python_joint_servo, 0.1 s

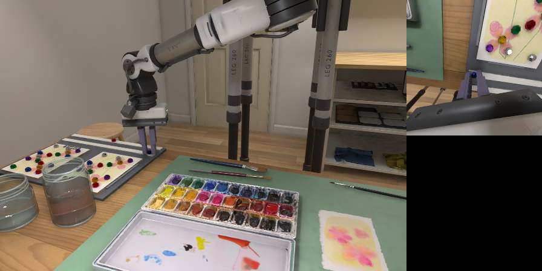R joints -9 95 110 116 94 70 57, 537 -307 26, -1 0 -100, 28 -96 -1, 13. Torso joints 627. Base. Camera 1180 48 350, -88 -28 -37, -29 96 -3
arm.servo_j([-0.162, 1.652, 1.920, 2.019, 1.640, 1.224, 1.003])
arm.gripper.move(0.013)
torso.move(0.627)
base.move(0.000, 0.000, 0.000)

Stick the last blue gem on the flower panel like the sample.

arm.servo_j([-0.169, 1.673, 1.891, 2.017, 1.607, 1.241, 1.022])
arm.gripper.move(0.000)
